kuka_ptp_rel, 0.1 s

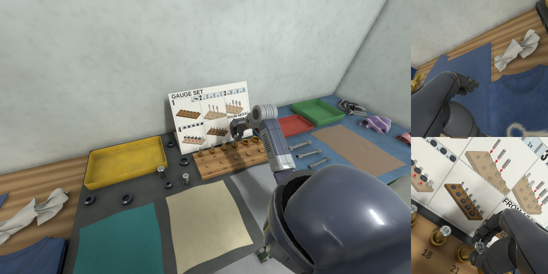R joints 70 45 -40 86 37 -81 -7, 497 -499 85, 2 1 -100, 97 -24 2, 12, tips 15 33 124, 23 60 126, 5 60 125, -10 43 56, -22 42 51. L joints 92 64 -48 114 66 -101 12, 372 441 223, 0 0 -100, -98 -21 0, 96, tips 15 12 123, 21 -106 124, 4 -106 125, -13 -107 122, -28 -104 102. Torso joints 572. Base. Head -34 41. Camera 102 -47 601, 62 -42 -66, -56 -83 0

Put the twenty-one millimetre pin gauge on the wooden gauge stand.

R: PTP_REL {A1 0.05, A2 -0.24, A3 -0.05, A4 -0.07, A5 -0.11, A6 0.24, A7 -0.15}
R: GRIP(0.0)
